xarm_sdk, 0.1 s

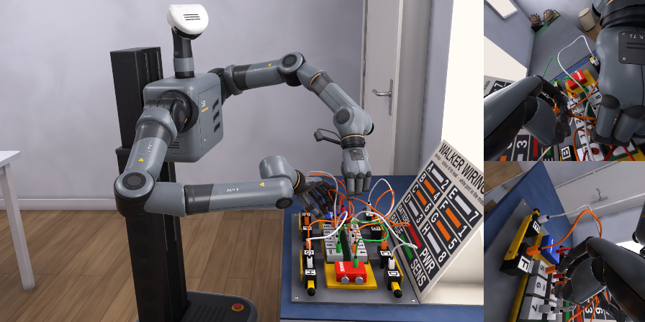R 509 -191 101, 57 5 -82, 16 97 17, 22, tips 17 27 124, 25 66 125, 6 66 124, -16 81 121. L 581 -192 147, 0 0 -100, -29 96 0, 0, tips 17 -41 108, 24 -51 110, 6 -45 63, -14 -42 56. Base. Camera 609 -1358 623, -26 92 -30, 97 26 -5
right.set_servo_cartesian([508.7, -190.6, 100.6, 168.5, 33.0, 164.5])
right.set_gripper_position(194)
right.move_thumb(16.8, 27.4, 123.5)
right.move_index(25.2, 65.9, 124.8)
right.move_middle(5.6, 65.8, 123.9)
right.move_ring(-15.7, 81.2, 120.9)
left.set_servo_cartesian([580.7, -192.1, 147.1, 179.8, 0.1, -163.1])
left.set_gripper_position(0)
left.move_thumb(17.1, -40.8, 108.4)
left.move_index(24.3, -51.5, 109.8)
left.move_middle(5.6, -45.1, 63.3)
left.move_ring(-13.5, -42.4, 56.3)
base.move(0.0, 0.0, 0.0)

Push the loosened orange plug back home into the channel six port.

right.set_servo_cartesian([518.0, -187.4, 102.0, 171.2, 37.5, 166.5])
right.set_gripper_position(197)
right.move_thumb(17.2, 27.0, 123.8)
right.move_index(25.2, 66.1, 125.3)
right.move_middle(5.6, 65.6, 123.8)
right.move_ring(-16.0, 81.7, 120.9)
left.set_servo_cartesian([580.4, -192.5, 147.4, 179.7, -0.1, -163.2])
left.move_thumb(19.5, -53.1, 101.1)
left.move_index(23.4, -39.6, 101.3)
left.move_middle(5.6, -45.1, 63.2)
left.move_ring(-13.4, -42.1, 57.0)
